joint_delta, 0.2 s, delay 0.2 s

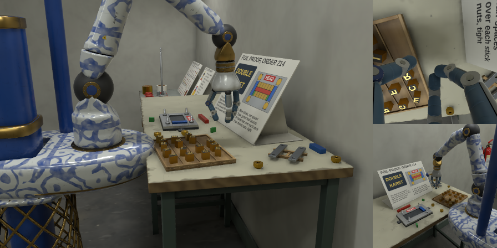R joints 0 14 2 116 1 46 37, 462 20 91, 6 2 -100, 82 -58 3, 20, tips 0 -38 147, 7 4 146, -8 4 147. Torso joints 507. Base. Camera 195 -1003 359, 13 96 -26, 99 -14 -2

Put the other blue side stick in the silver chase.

R506541410443538503781499t500499500i499500500m501500500 B500500500
